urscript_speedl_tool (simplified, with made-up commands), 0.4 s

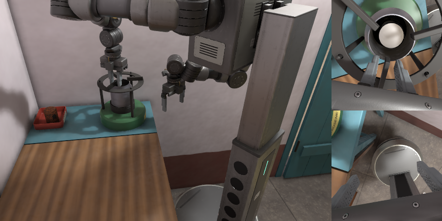R 49 661 1083, 0 100 0, 71 0 71, 110. L -216 536 1058, 0 100 0, 92 0 -39, 30. Base. Camera 756, 1 54 84, 100 -2 0

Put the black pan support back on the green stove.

right: speedl(in_tool([0.000, 0.000, 0.000, 0.00, 0.00, 0.00]), a=5)
right: rq_move(0)
left: speedl(in_tool([-0.005, 0.050, -0.147, 0.00, 0.00, 0.00]), a=5)
left: rq_move(93)
set_base([0.000, 0.000, 0.000])
